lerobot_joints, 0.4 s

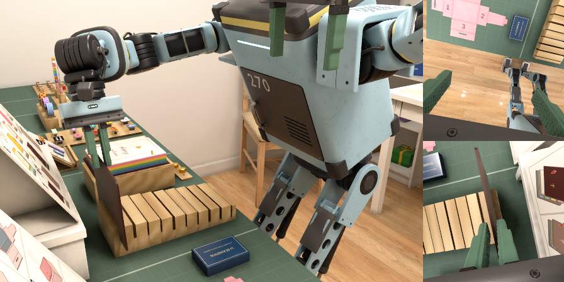R joints 107 -1 -71 57 -96 85 -34, 583 89 177, -1 34 -94, 100 0 -1, 11. L joints 20 118 38 117 -49 102 -138, 330 353 402, 0 0 -100, 0 -100 0, 110. Torso joints 424. Base. Camera 738 810 506, -45 -81 -38, -87 49 0
{"right_j1.pos": 106.9, "right_j2.pos": -1.5, "right_j3.pos": -71.2, "right_j4.pos": 57.0, "right_j5.pos": -95.7, "right_j6.pos": 85.2, "right_j7.pos": -34.1, "right_grip.pos": 10, "left_j1.pos": 20.2, "left_j2.pos": 118.0, "left_j3.pos": 37.6, "left_j4.pos": 117.3, "left_j5.pos": -49.4, "left_j6.pos": 102.0, "left_j7.pos": -137.6, "left_grip.pos": 100, "t1.pos": 424.2, "forward.pos": 0.0, "left.pos": 0.0, "turn_left.pos": 0.0}

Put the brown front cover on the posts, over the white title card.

{"right_j1.pos": 107.1, "right_j2.pos": -1.4, "right_j3.pos": -71.2, "right_j4.pos": 57.3, "right_j5.pos": -95.6, "right_j6.pos": 85.3, "right_j7.pos": -33.8, "right_grip.pos": 0, "left_j1.pos": 20.2, "left_j2.pos": 118.0, "left_j3.pos": 37.6, "left_j4.pos": 117.4, "left_j5.pos": -49.4, "left_j6.pos": 102.0, "left_j7.pos": -137.5, "left_grip.pos": 100, "t1.pos": 424.2, "forward.pos": 0.0, "left.pos": 0.1, "turn_left.pos": 0.0}
